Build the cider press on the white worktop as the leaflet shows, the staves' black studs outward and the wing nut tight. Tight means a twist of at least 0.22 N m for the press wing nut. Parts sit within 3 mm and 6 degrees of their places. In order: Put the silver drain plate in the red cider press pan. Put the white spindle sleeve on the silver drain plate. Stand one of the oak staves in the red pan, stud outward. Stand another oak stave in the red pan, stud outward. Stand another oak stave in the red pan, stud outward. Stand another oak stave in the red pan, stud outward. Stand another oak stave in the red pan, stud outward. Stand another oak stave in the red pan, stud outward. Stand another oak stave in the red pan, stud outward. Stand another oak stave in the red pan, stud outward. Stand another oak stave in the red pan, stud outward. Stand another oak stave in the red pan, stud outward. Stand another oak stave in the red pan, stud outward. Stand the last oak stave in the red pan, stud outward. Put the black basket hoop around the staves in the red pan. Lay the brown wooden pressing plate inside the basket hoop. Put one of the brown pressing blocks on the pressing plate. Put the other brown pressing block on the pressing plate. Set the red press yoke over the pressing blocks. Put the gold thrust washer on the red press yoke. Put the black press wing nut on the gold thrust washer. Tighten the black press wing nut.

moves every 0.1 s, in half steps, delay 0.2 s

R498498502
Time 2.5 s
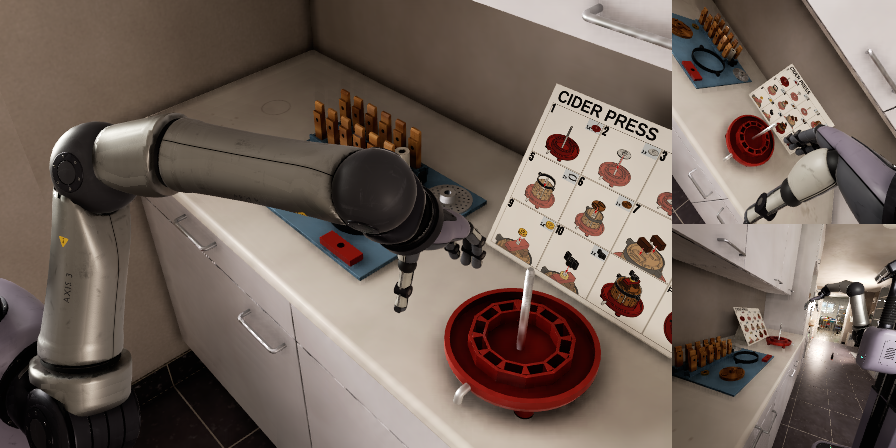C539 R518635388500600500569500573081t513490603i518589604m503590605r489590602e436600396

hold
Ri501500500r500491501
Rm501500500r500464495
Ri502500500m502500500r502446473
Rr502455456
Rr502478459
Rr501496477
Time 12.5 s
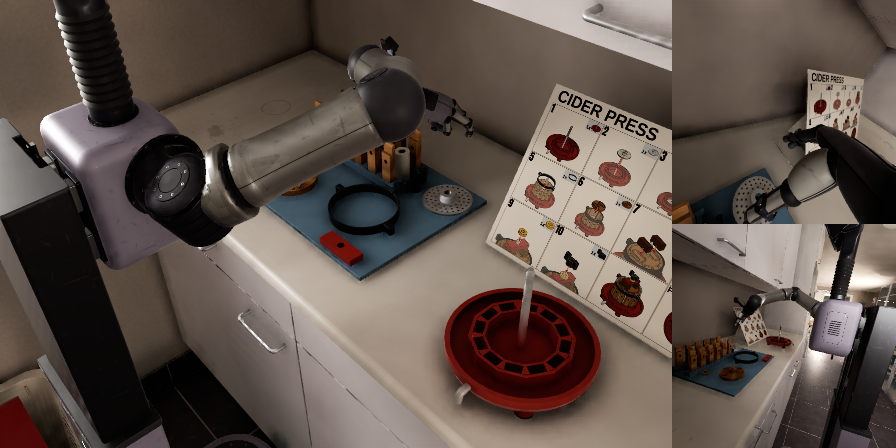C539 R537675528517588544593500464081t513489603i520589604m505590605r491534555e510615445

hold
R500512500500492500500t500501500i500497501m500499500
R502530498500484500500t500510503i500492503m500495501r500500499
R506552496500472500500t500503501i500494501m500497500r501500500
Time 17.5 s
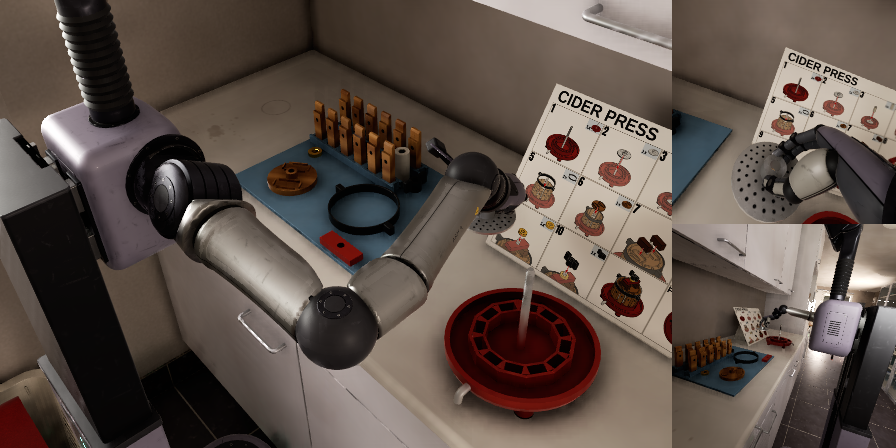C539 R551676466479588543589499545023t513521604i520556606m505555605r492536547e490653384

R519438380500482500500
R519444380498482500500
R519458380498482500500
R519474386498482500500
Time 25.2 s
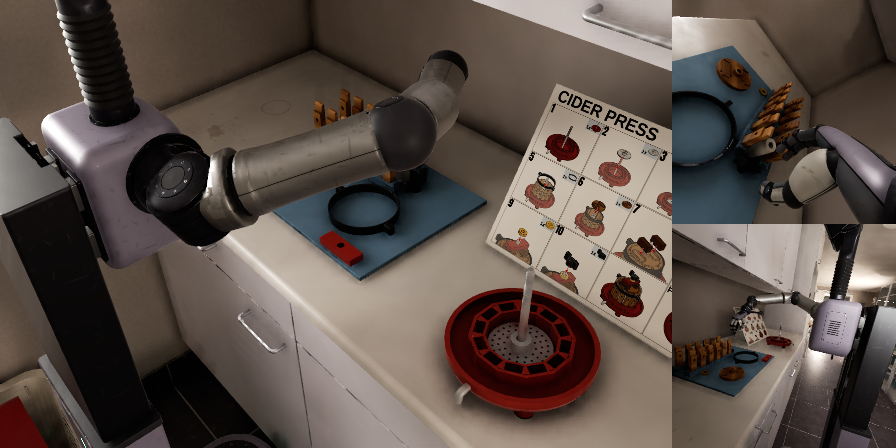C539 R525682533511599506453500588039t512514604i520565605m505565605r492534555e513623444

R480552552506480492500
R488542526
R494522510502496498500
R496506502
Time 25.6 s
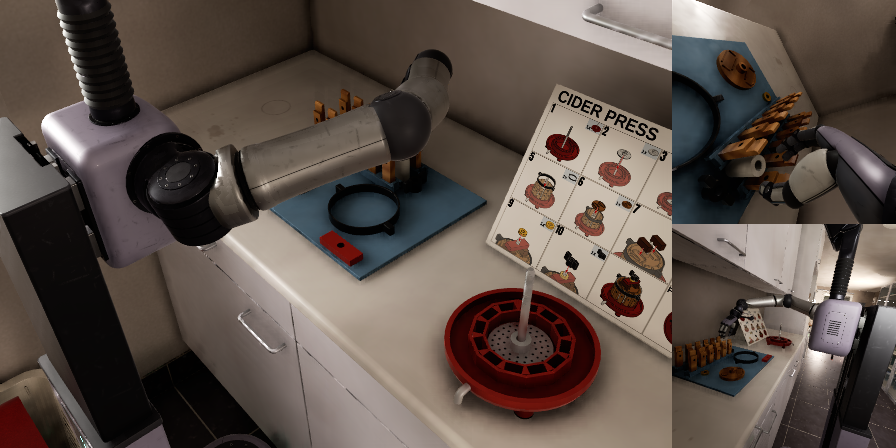C539 R521691546516598512438500579039t512514604i520565605m505565605r492534555e513630455

hold
hold
R498514500
R498530502t501504500i500496500m500496500
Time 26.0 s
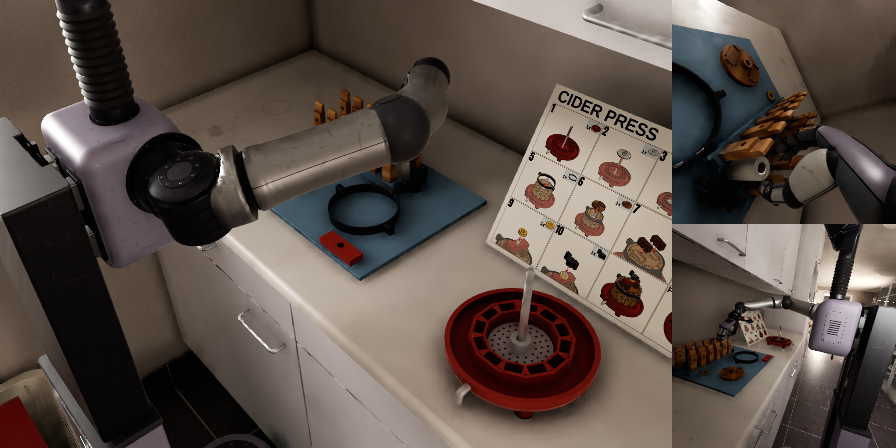C539 R521693547516598513437500578039t512514604i520565605m505565605r492534555e513630455

R498542502
R498540502t500504500m500496500
R498528500t500504500i500496500m500496500
Rm500496500
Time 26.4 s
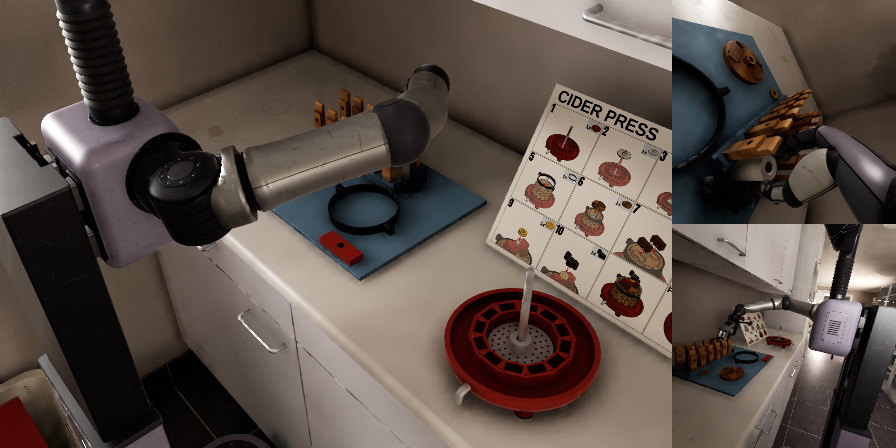C539 R521698547516598513437500578033t513517604i520562605m505562605r492534555e513634456

Rt500503500i500496500m500496500
Rt500503500i500497500m500496500
Rt500504500i500496500m500496500
Rt500499500i500501500m500495500
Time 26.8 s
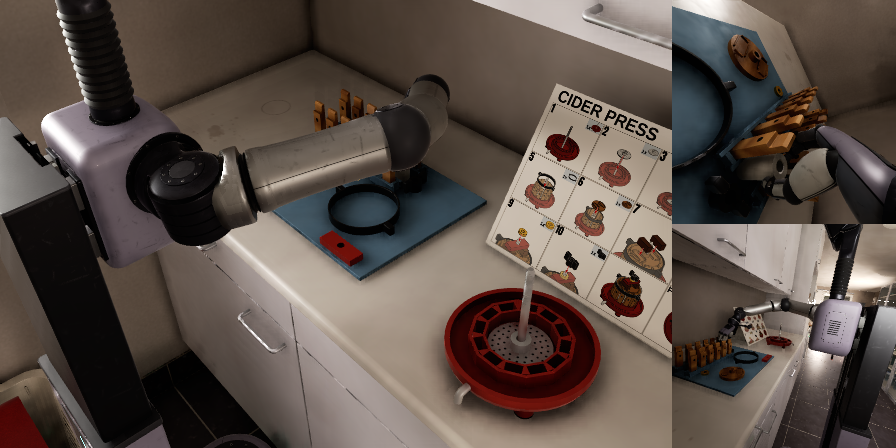C539 R521701547516598513437500578026t513520604i520558605m505557605r492534555e513634456

Rt500503500i499500500m500499500
Rt501508499i499498500m500498499r500500499
Rt501511497i500496499m500498498r500500497
R496494500t500505499i500499500m500499499
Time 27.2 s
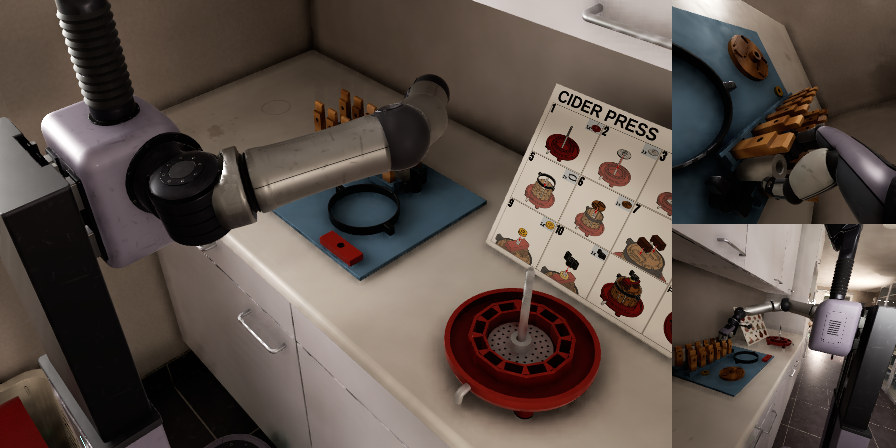C539 R521701547516598513437500578024t513520605i519558605m505556606r492534555e513634456

R496476500i500498499m500498499
R498452498500502500500t500505499i499497499m500497499r500500498
R500420494t500506499r500500498
R500396490500504500500t501508499i500496500m500495499r500500498
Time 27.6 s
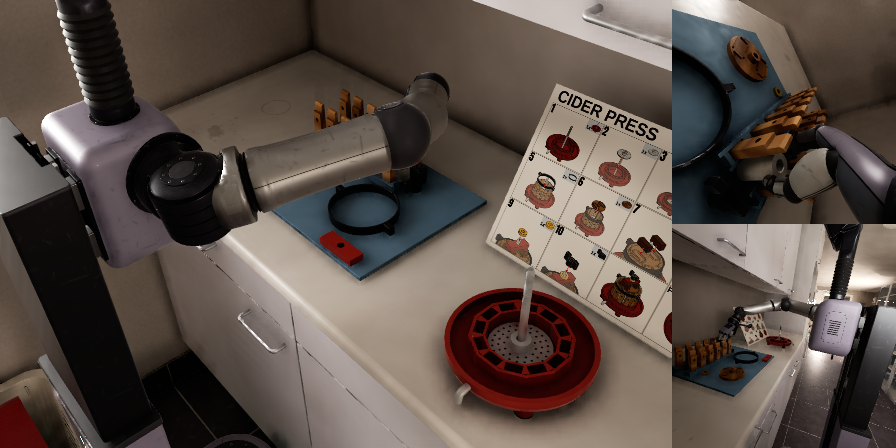C539 R521697547516598513438500578023t513521604i520558605m505556605r492534552e513632456

R502380484500506500500r500500498
R504380476500510500500t501508498i500495499r500500498e494448462
R508400456500518500500t500509498i499494499r500501498e494452442
R516426434500526500500m500495498r500501498
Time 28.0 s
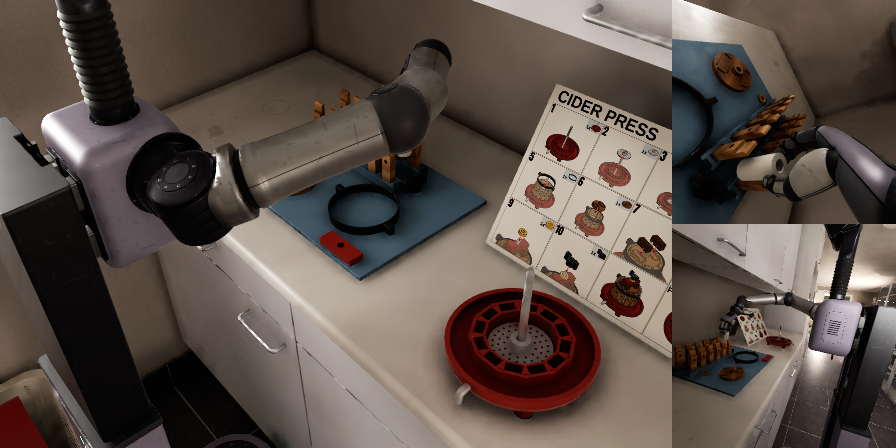C539 R522678544517598512441500580022t513522605i520558605m505556605r492534550e512623451

R525450408500534500500t500510497
R531464392500540500500t501511497i499494498m500495498r500501499
R533472382500544500500r500501499
R533474380500546500500i499493498
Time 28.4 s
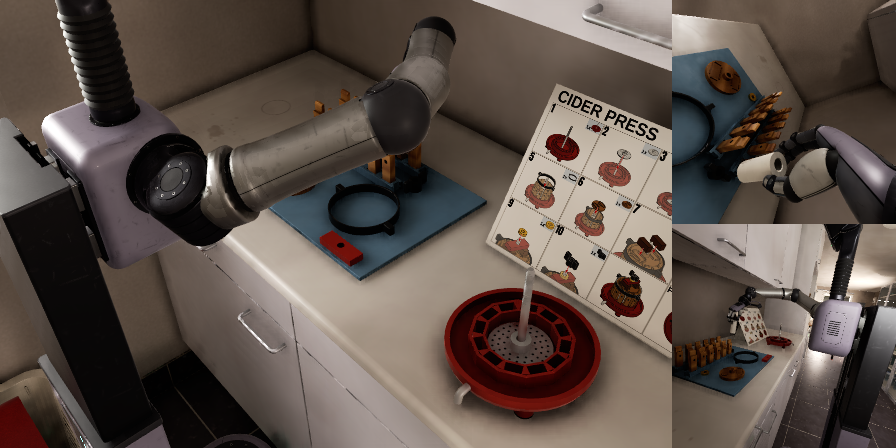C539 R526668530519598509457500590021t512522604i520557606m505554605r492535548e511615435

R531474380498546500500
R533474382498546500500e469510390
R533476382498546500500
R535476382498546500500
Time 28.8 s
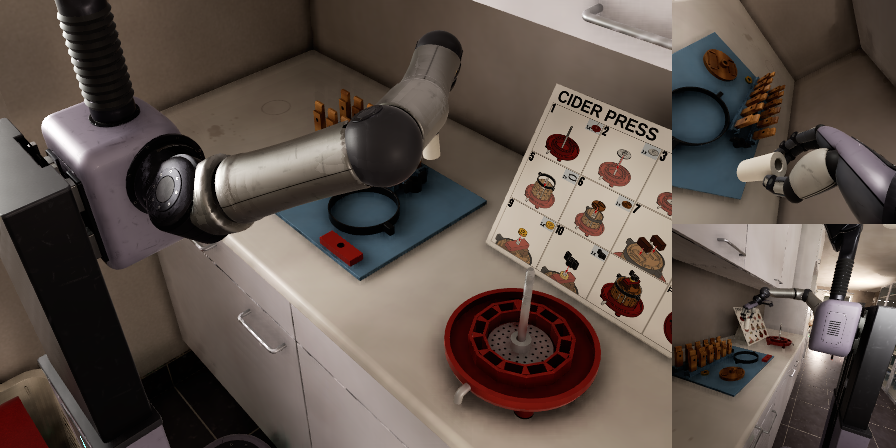C539 R532663508521598504484500599021t512522604i520557605m505554605r492536547e505614414

R535476382498546500500
R535476382498546500500e471580416
R535476382498546500500e474600428
R537476380498548500500e474604440
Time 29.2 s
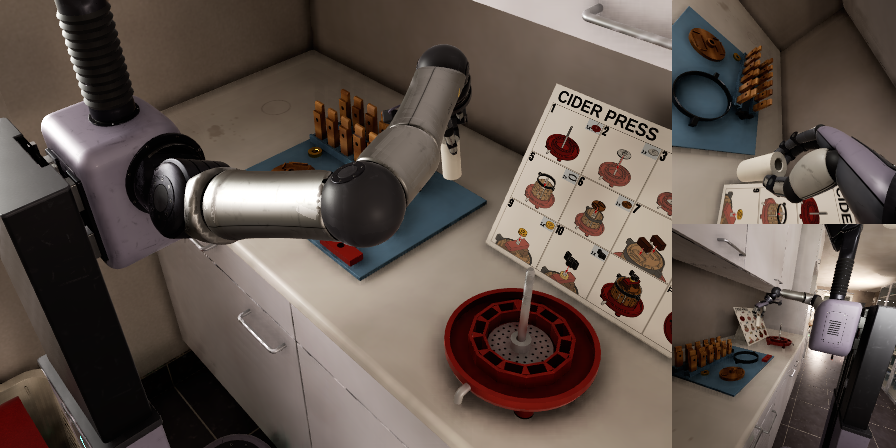C539 R539659487521598498512499599021t512522604i520557605m505554605r492536547e500623397

R539474380498548500500
R537474378498548500500
R537474378498548500500e474562470
R537476378496548500500
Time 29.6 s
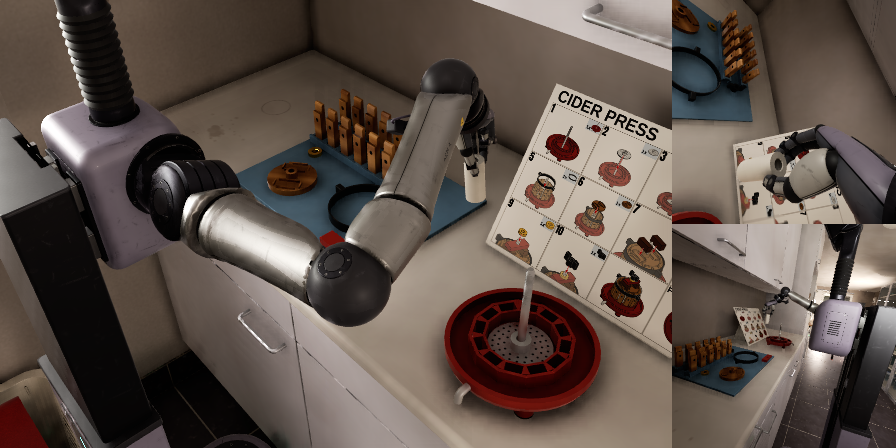C539 R545655465519598493539499592021t512522604i520557605m505554605r492536547e495640387

R539476378496548500500
R537476380496546500500
R535482388498542500500
R531492400498538500500
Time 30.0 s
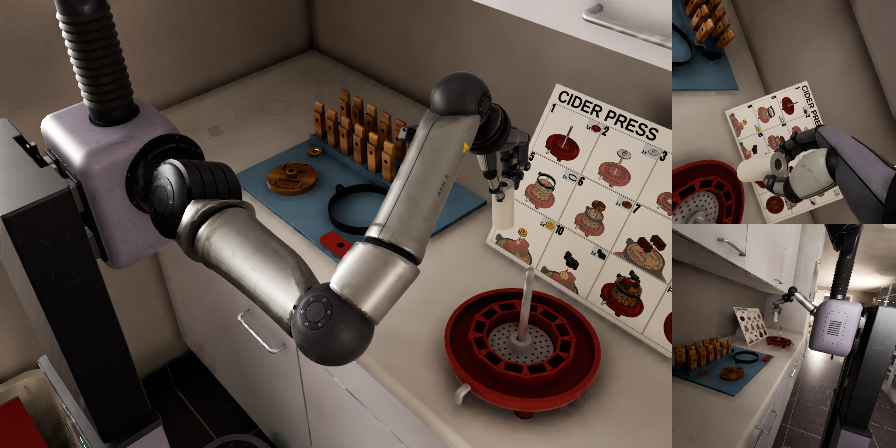C539 R552651444516598488564499577021t512522604i520557605m505554605r492536547e490648384

R522512428498528500500
R512526454498518500500
R506524480
R502512494498504500500
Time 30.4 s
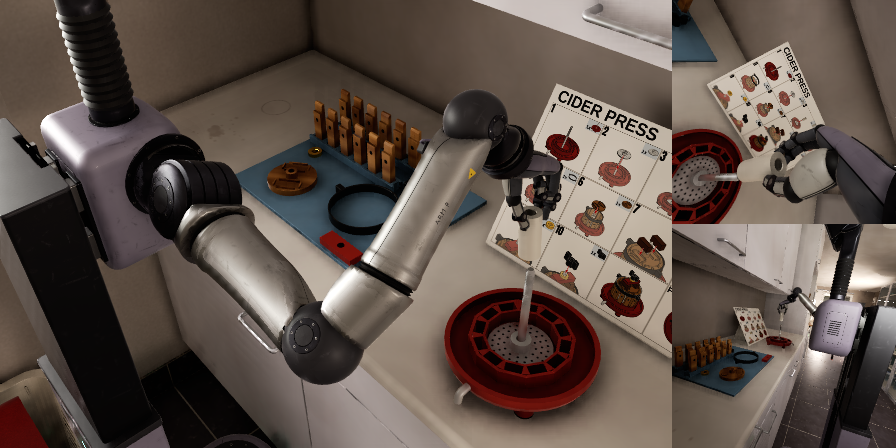C539 R556653429513598485577499564021t512522604i520557605m505554605r492536547e487653382

R500502500
hold
hold
R500498500504500502500
R502500498508500506500
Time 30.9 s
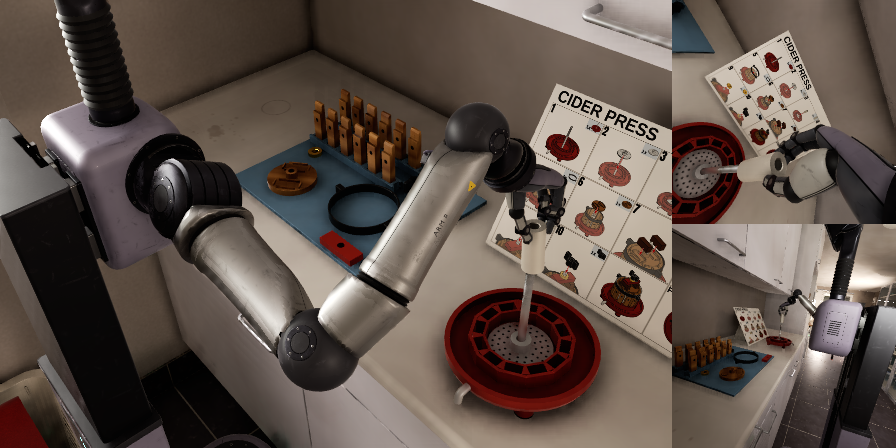C539 R556654428513598484578500562021t512522604i520557605m505554605r492536547e487654382

R502500498512500508500
R502502498512500508500t502511497m500496499
R500506498
R500512500504500502500
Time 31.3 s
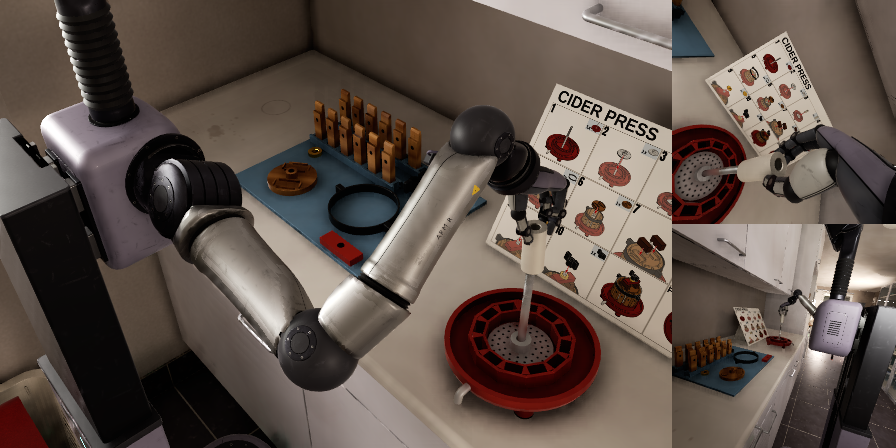C539 R557655428510599489578500562021t512522604i520557605m505554605r492536547e487654382

R498516502
R498520502
R498534502
R500550502502500500500
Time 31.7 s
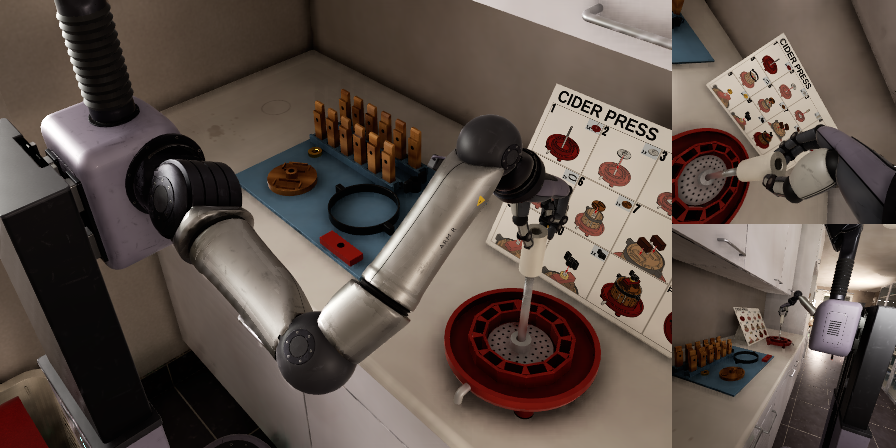C539 R557657428508599491578499562021t513522604i520557605m505554605r492536547e486656382

R500552500512500508500
R502546498524500518500
R502540496532500526500
R504540496536500528500
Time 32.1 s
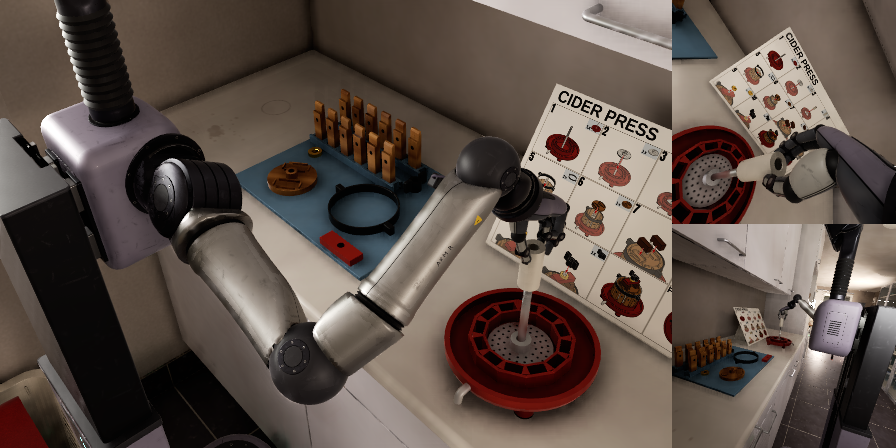C539 R557665428506600495578499562021t513522604i520557605m505554605r492536547e483660381

R504540496538500530500
R502542496536500528500
R500556498528500522500
R500572500518500514500
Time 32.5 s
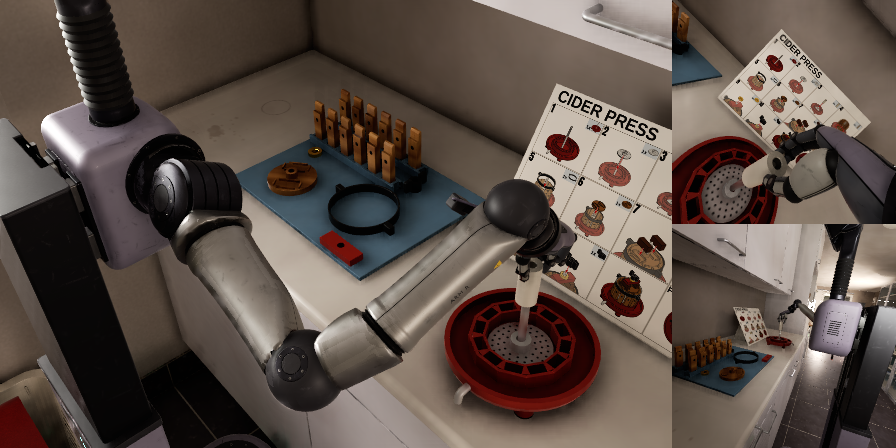C539 R557672427488598517578499562021t513522604i520557605m505554605r492536547e482662381

R498578502
R498570502
R498550502
R498530502
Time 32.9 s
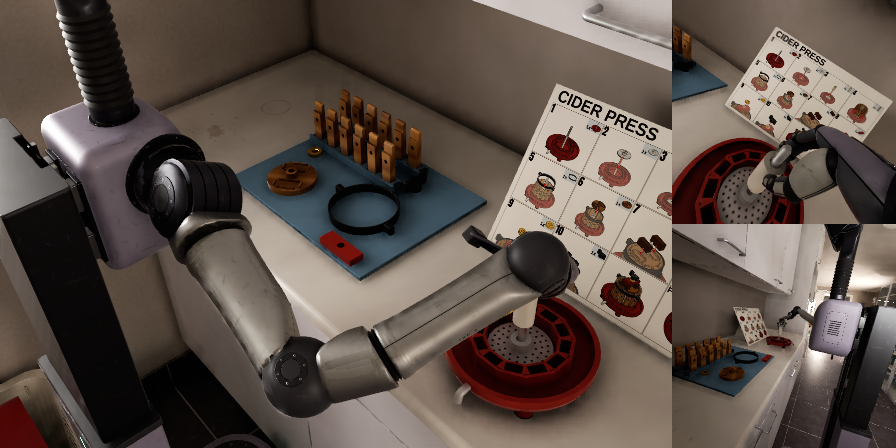C539 R557685427480594527578499562021t513522604i520557605m505554605r492536547e480666381

R498516502
R498508502
hold
hold
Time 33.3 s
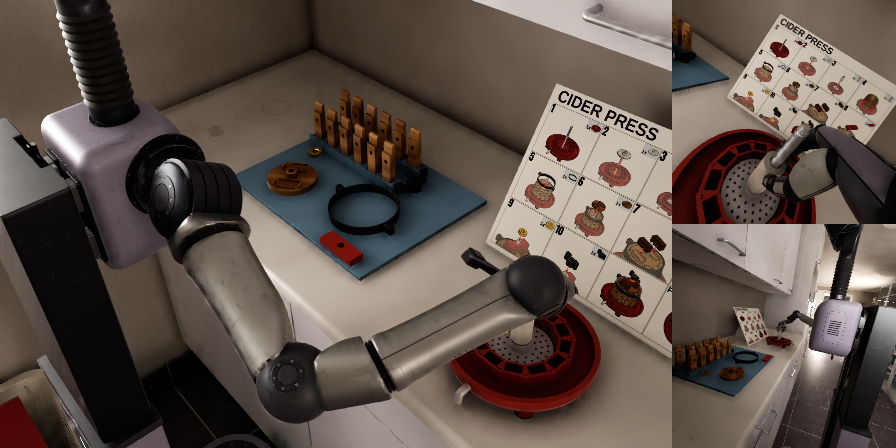C539 R557690427480594527578499562021t513522604i520557605m505554605r492536547e479667381

Rt501508498i499494498m500497499
Rt500503500i500498500m500499500
Rt500499500i500501500m500501500
Rt500498500i500502500m500502500
Rt500497500i500503500m500504500
Rt500496500i500504500m500505500
Rt500493500i500506500m500509500r500499504
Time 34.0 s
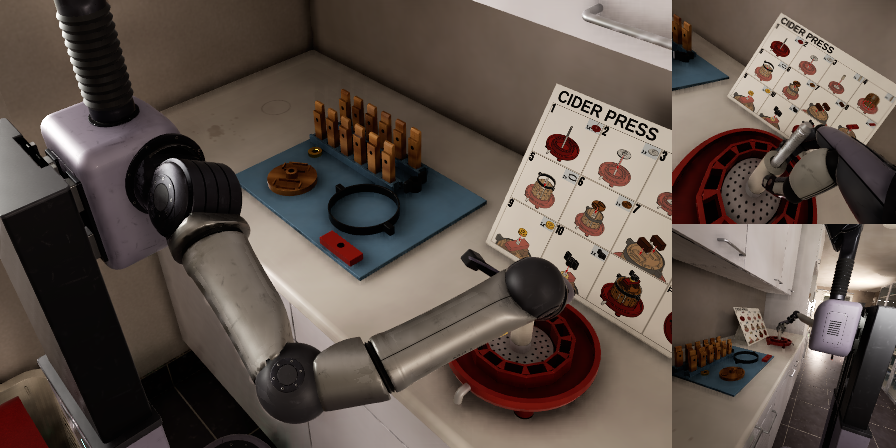C539 R557691427480594527578499562025t513521604i520560605m505556605r492536547e479667381

Ri500504500m500507500
Rt500496500r500500505
Rr500499505
R500496502
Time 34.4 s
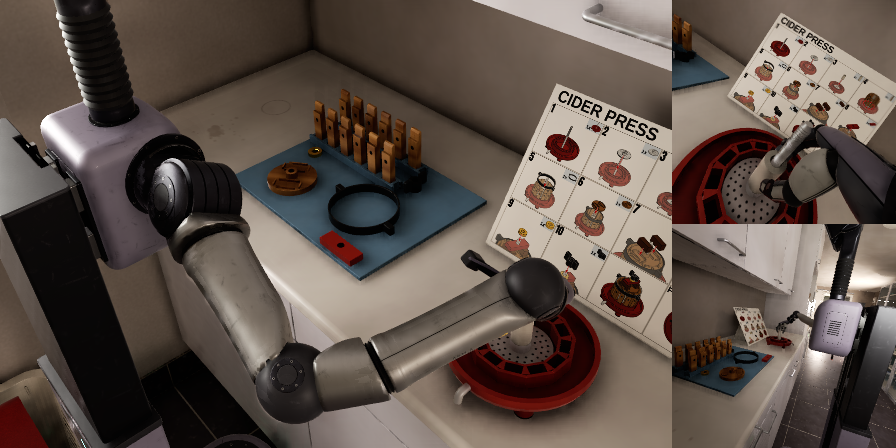C539 R557691427480594527578499562038t513514604i520565605m505564605r492535550e479667381

R498478504r500499503
R496454508t500501500i500499500
R494424514m500499500e516482502
R490406522m500501500e522476504
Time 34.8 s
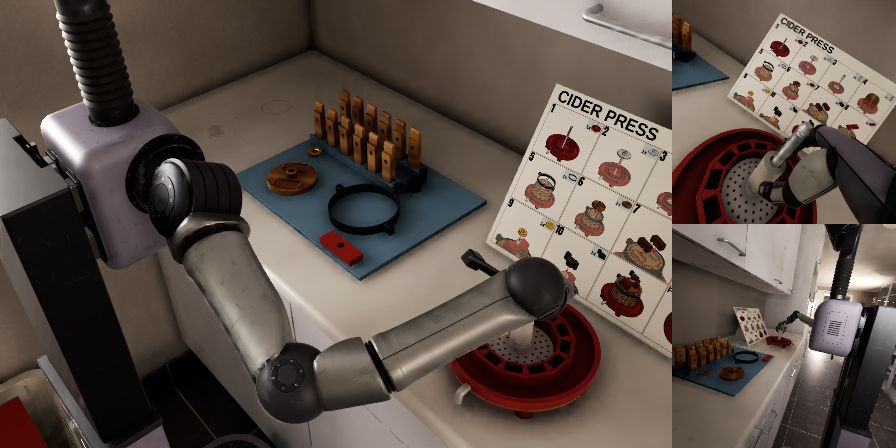C539 R557689427480594527578499562039t513514604i520565605m505565605r492534555e480666381

R486404536498500498500t500505500i500497500m500498500
R480418550496500498500t500502500i500498500m500497500
R472448574494500496500t500503500i500498500m500498500
R463476594494500496500i500498500m500498500
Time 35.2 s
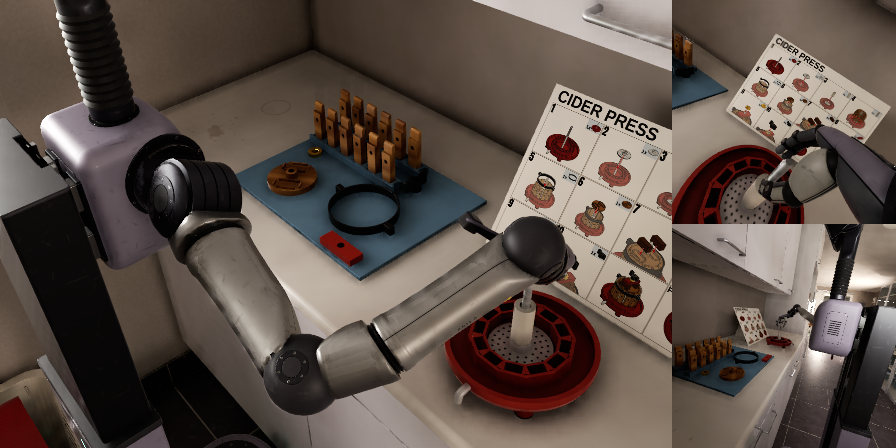C539 R556674432481594527578498562035t513516604i520563605m505564605r492534555e483662381

R457500610492500496500t500503500
R453512618492500494500t500507499i500496499m500497499r500500498
R451516622492500494500t500501500i500499500m500499500r500500501
R451518624492500494500t500504499i500497499m500497499r500500499
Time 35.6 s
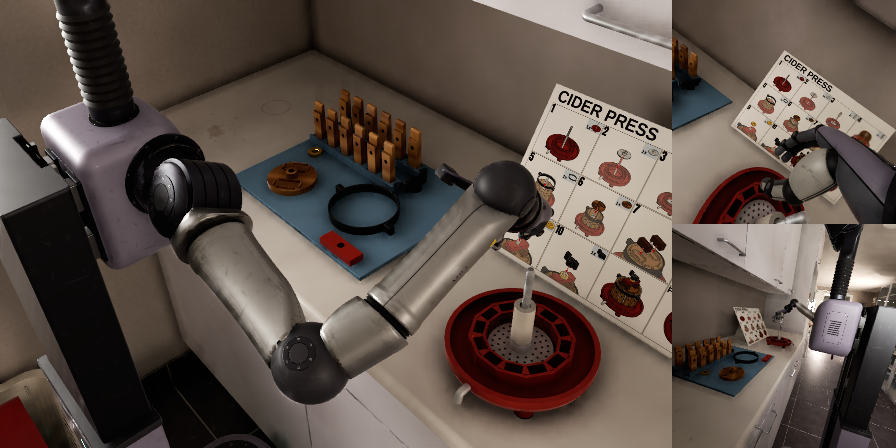C539 R549670448483596522579499562031t513518604i520561605m505562605r492534555e486657382

R451516624492498494500t500499500i500501500m500501500r500500501
R451518624492498494500t500504500i500498500m500499500
R453518622494500492500t500498501i500500501m500499501
R453518622494500492500t500501500i500499500m500499500
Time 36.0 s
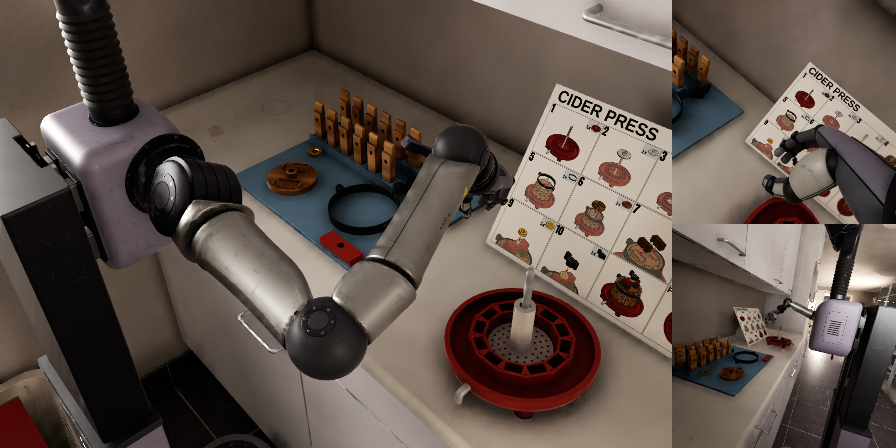C539 R541673469487598517578500562025t513522604i520559605m505560604r492534555e493646385

R453516622494500492500t500497500i500501500m500499500
R451518624492500494500t500498500m500499500
R451518624492500494500i500501500
R451518624492500494500
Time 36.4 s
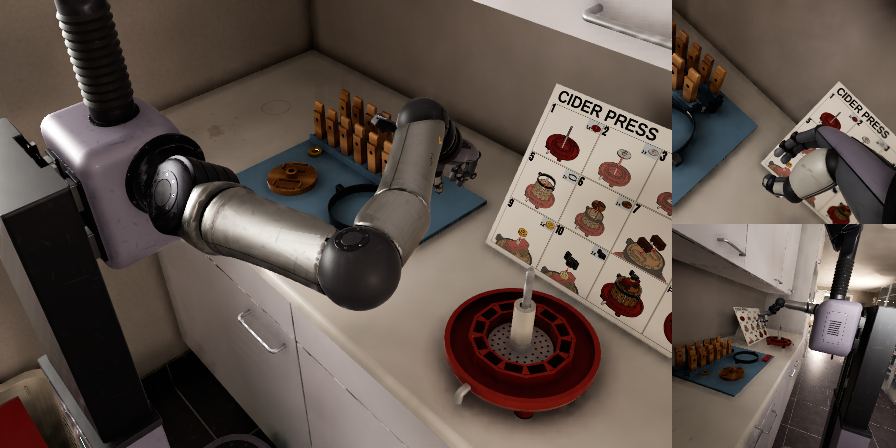C539 R533676490491599512578499562025t513521604i520558605m505559605r492534555e503627399

R451516624492500494500
R451516624494500494500
R451518624494500494500
R451520622494500494500
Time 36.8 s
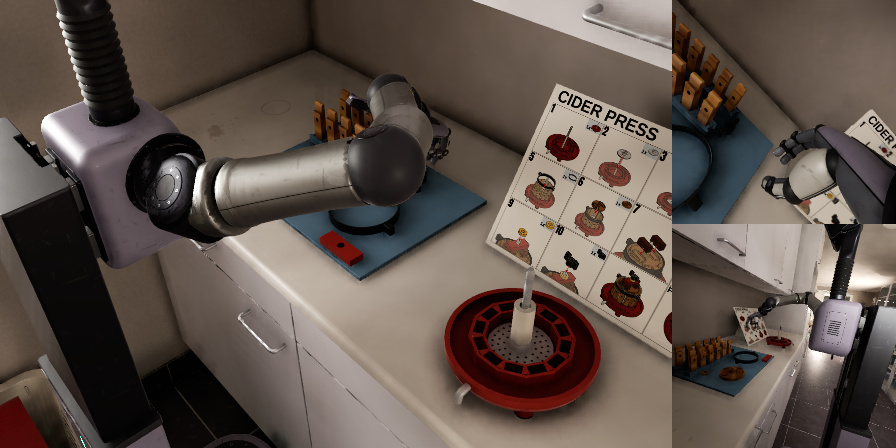C539 R525680512494600506578501562026t513520604i520559605m505559605r492534555e509613425

R451520616492500494500e491494638
R455520604494500494500
R466522578496498494500
R478522550498498496500
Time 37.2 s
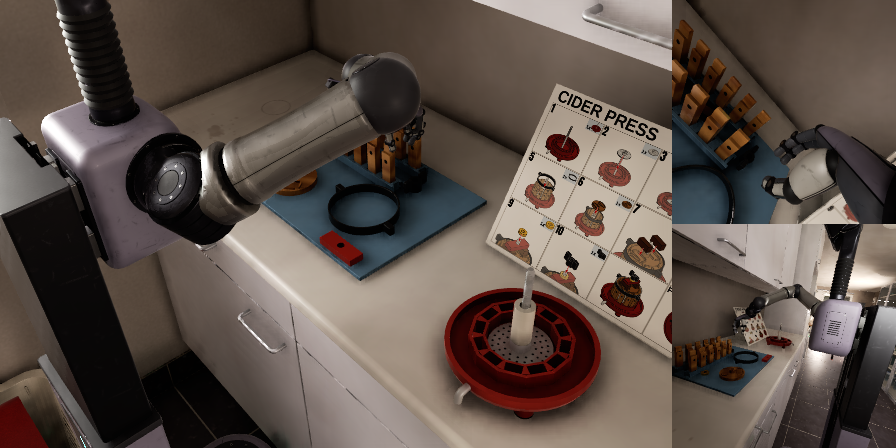C539 R517683533498600501578501562026t513520604i520559605m505559605r492534555e508611450

R488516524
hold
hold
R498500500
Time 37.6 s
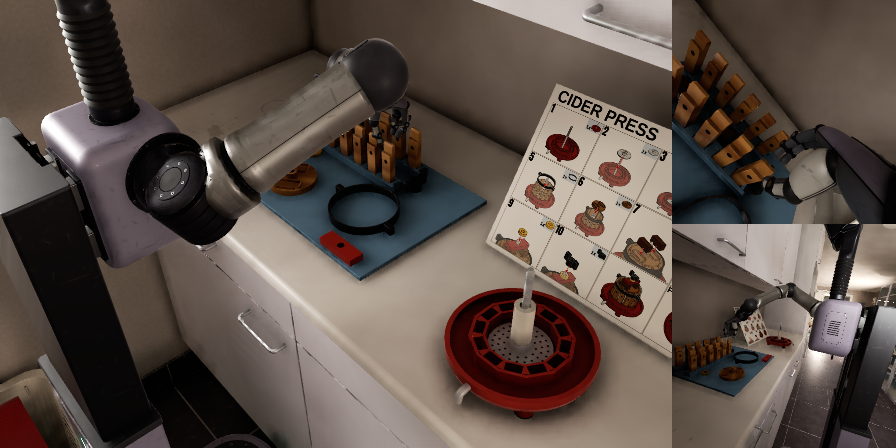C539 R514687542500600500578500563026t513520604i520559605m505559605r492534555e506612458

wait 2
R498498500
R498504500
R498518500
R498532500500502498500
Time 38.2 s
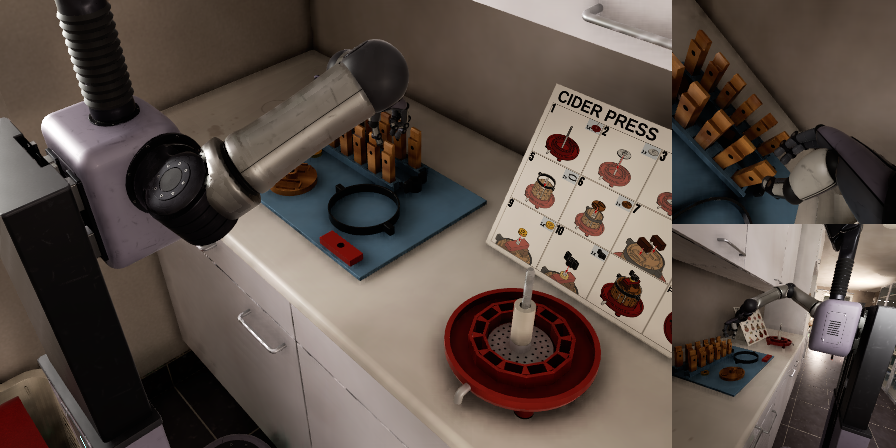C539 R514687542500600500578500563026t513520604i520559605m505559605r492534555e506612458

R500538500
R500540500t500505500i500496500m500496500
R498538500500502500500
R498530500i500496500m500496500
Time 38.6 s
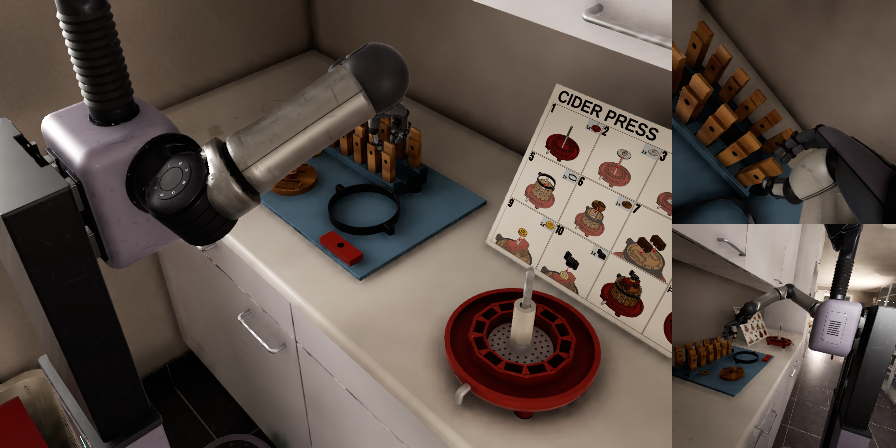C539 R514693542500600500578500562026t513520604i520559605m505558605r492534555e507615460

Rt500504500i500495500m500496500
Rt500503500m500496500
Rt500504500i500495500m500496500
Rt500504500i500495500m500496500
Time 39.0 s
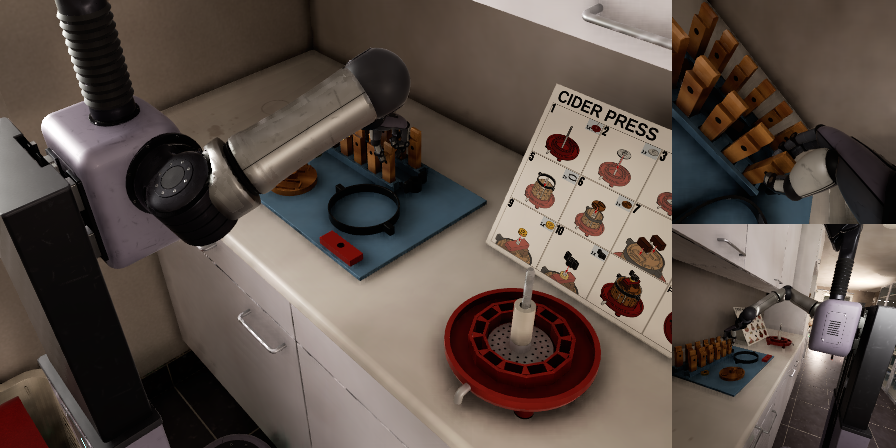C539 R514698542500600500579500562016t513526604i520553605m505553605r492534555e507617462

Rt500499500i500495500m500495500
Rt500503499i500499499m500499499
Rt501508497i499498498m500498498r500500499
Rt501515495i499498498m500498498r500500497
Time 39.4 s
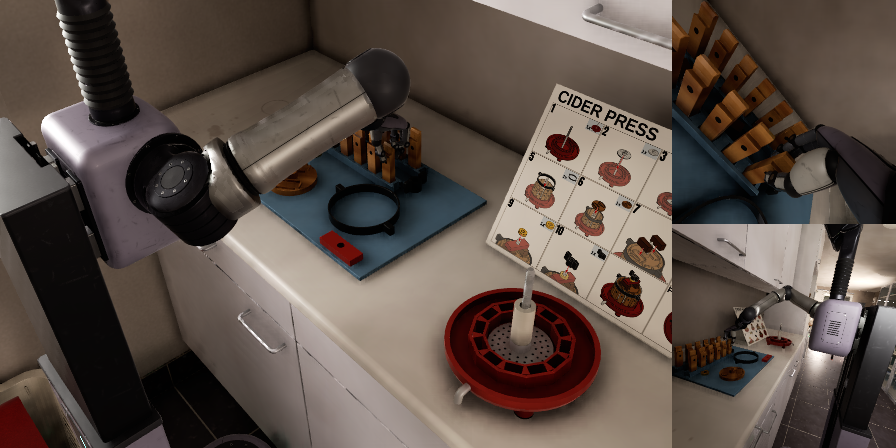C539 R514698542500600500579500561012t513525605i520549606m505550606r492534555e507617462

Rt501513496i499496499
R498486500t501510497i499495499m500496498
R498464500m500495498r500500498e498488490
R504448488500502500500i499494498r500500498e500478474
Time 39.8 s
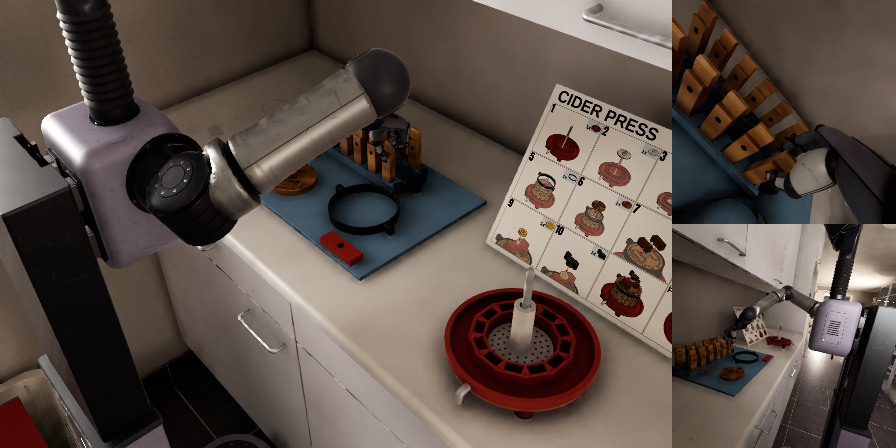C539 R514698541500600500579500561010t513529604i520551605m505551605r492534553e507616461

R516444466500504500500r500500498e504476452
R534450438500508500500e508476428
R551458412502512500500m499495498r500500498e513482404
R559468392502514500500e513490388
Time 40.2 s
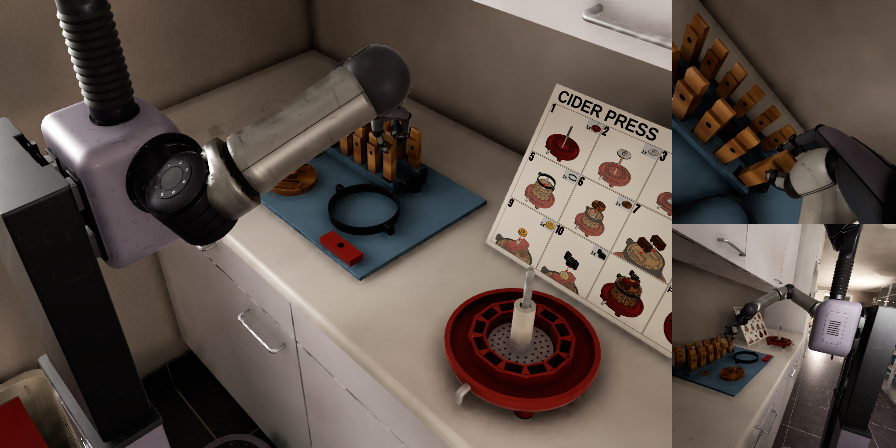C539 R516690538500600500580500560010t513529604i520551605m506551605r492534551e507612454

R561480382502516502500e509500378
R559486376502516502500r500501498e503512372
R555490374502516502500
R549490372502516500500
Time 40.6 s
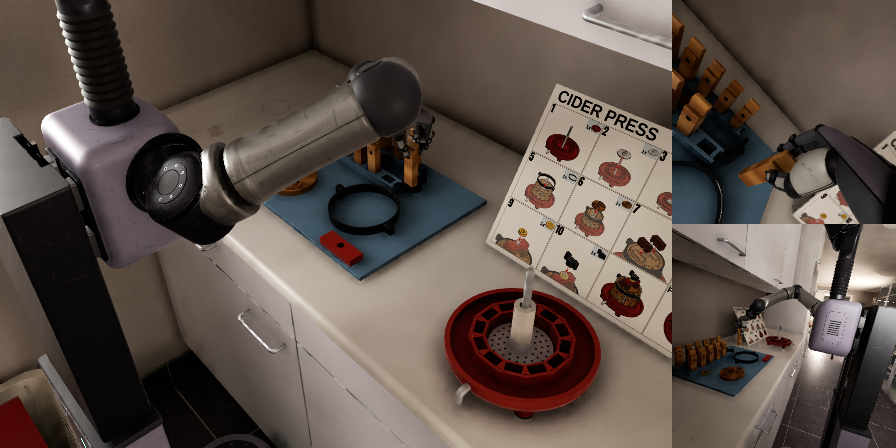C539 R527684519500600502585499553010t513528604i520551605m505551605r492534549e509612433

R543492372500518500500
R537492370500518500500r500501499
R533492370502518500500
R529492368502518500500
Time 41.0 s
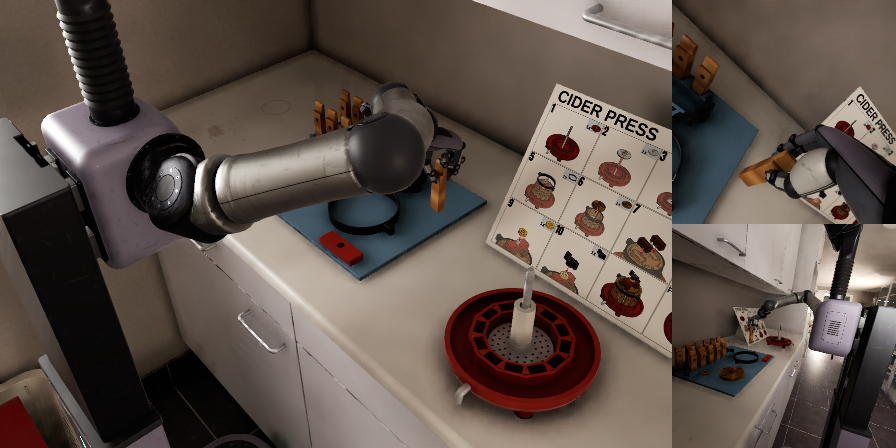C539 R536683496500600503590499544010t513528604i520551605m505551605r492535547e506618409

R525492368502516500500
R517492368502516502500e427678404
R513494368500516502500e416674427
R509494362500518500500
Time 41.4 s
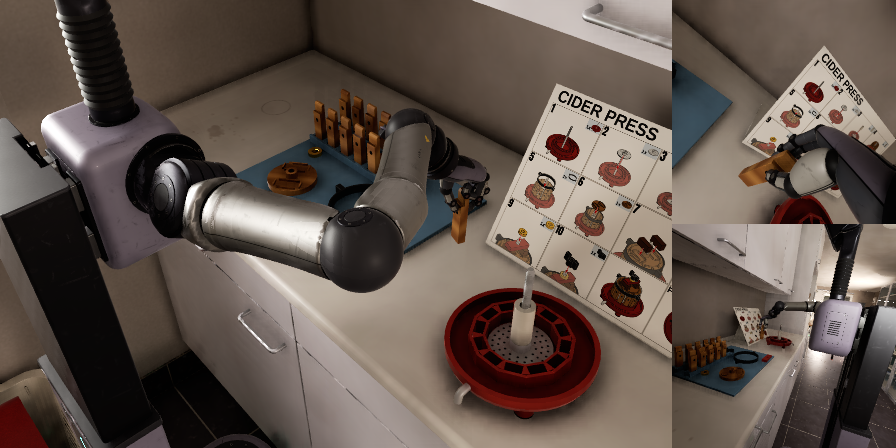C539 R541681473500600506594498535010t513528604i520551605m505551605r492536546e495642388

R505492360500518500500
R501492360500518500500
R497494360500518500500
R493496374498516500500
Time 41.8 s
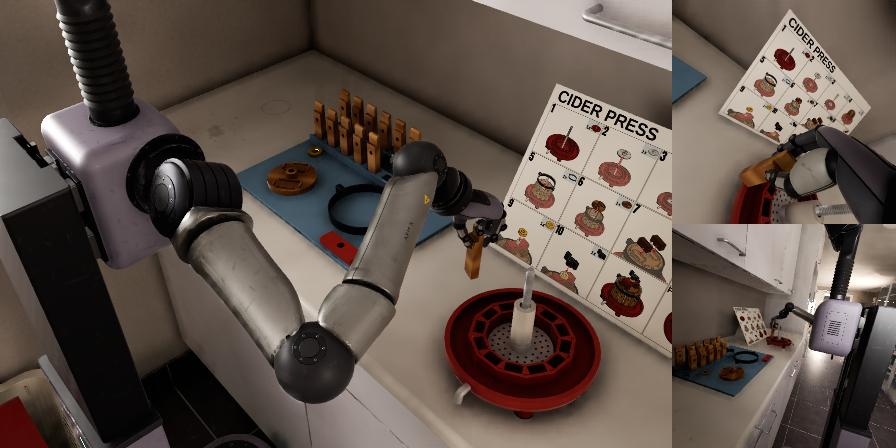C539 R543680449500600508597498525010t513528604i520551605m505551605r492536546e479667381

R491498394498514500500e438544498
R492508426
R496526460
R500532486
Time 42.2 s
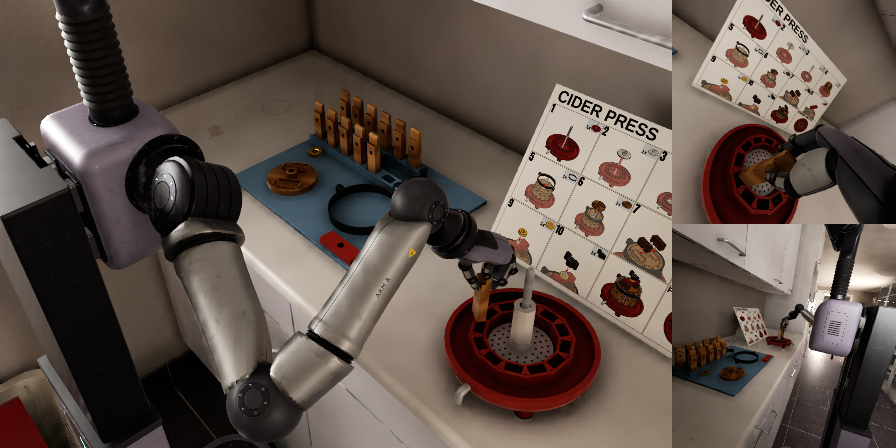C539 R541680428501600509599498516010t513528604i520551605m505551605r492536546e467676380

R500524498
R500508502500502500500
hold
hold
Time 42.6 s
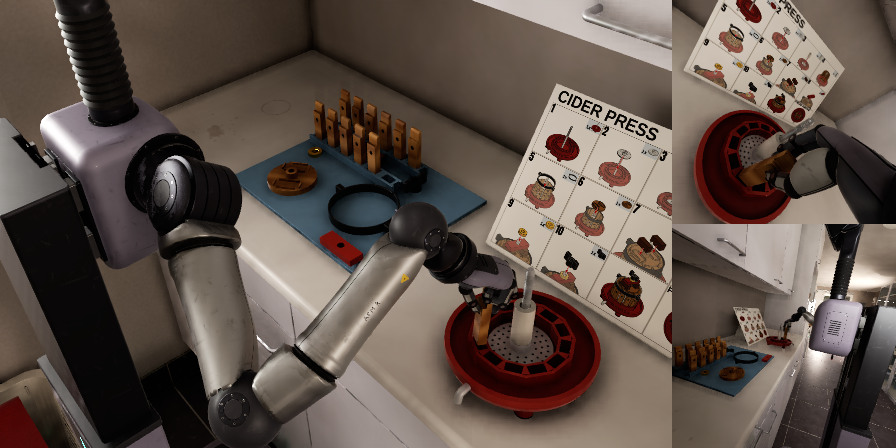C539 R541685425501600508599498516010t513528604i520551605m505551605r492536546e463678380

Rt500509497
hold
hold
R502500504
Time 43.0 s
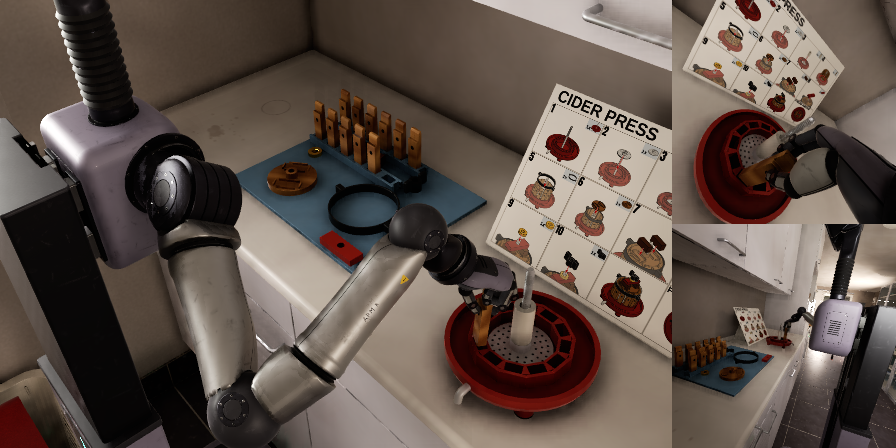C539 R541685425501600508599498515010t513528604i520551605m505551605r492536546e464678380

hold
hold
R500498502
hold
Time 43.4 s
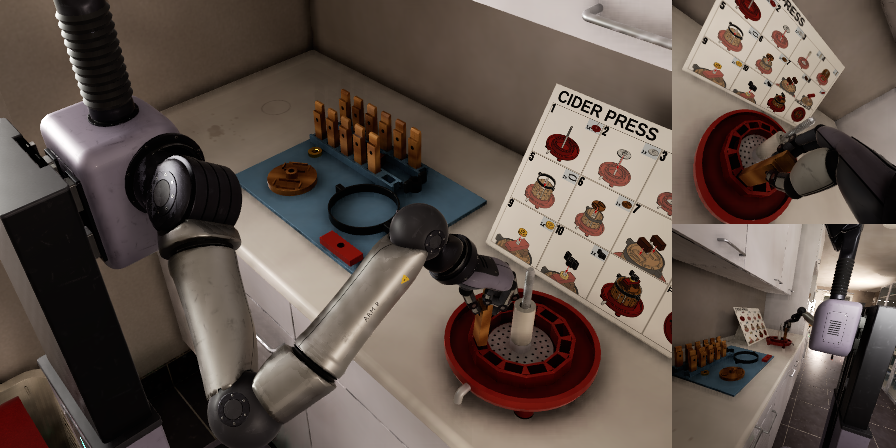C539 R542685425501600508599498515010t513528604i520550605m505551605r492536546e464677380

hold
R498502502502498500500
R498506502504498500500
R498508500
R500506500
R500504500
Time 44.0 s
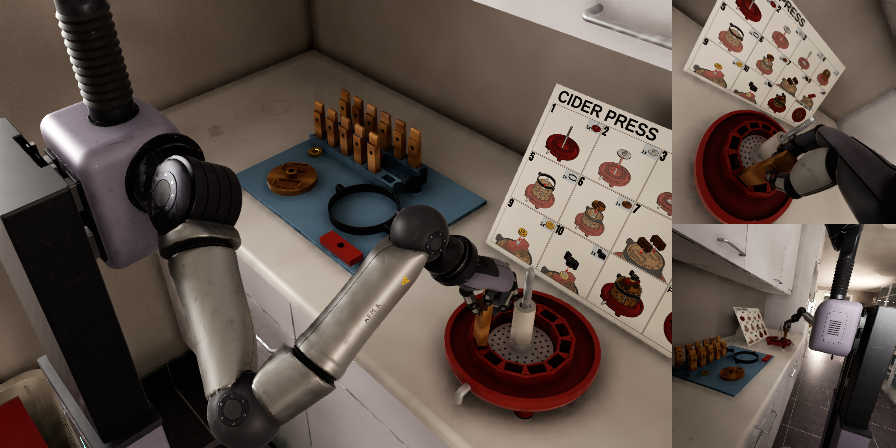C539 R541686425501600510599498515010t513528604i520550605m505551605r492536546e463678380

R500504500
R500504500
R500502500
R500502500
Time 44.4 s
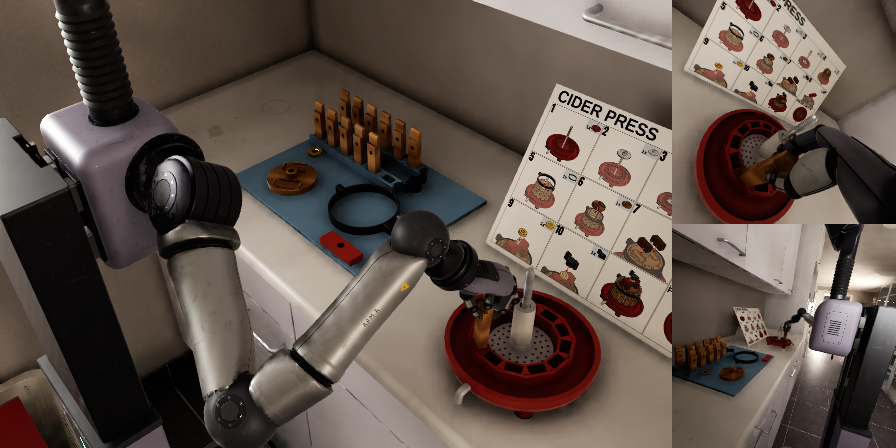C539 R542687424501599510599498515010t513528604i520550605m505551605r492536546e462678380

R500502500
R500504506494500498500
R498504512488500498500
R498504512488498498500
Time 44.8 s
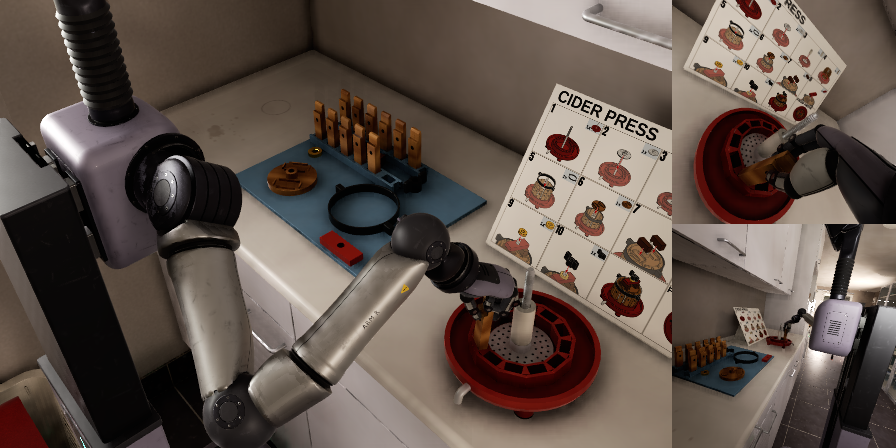C539 R542687424501600509599498515010t513528604i520550605m505551605r492536546e462678380

R498500508
hold
hold
R498508504498500500500
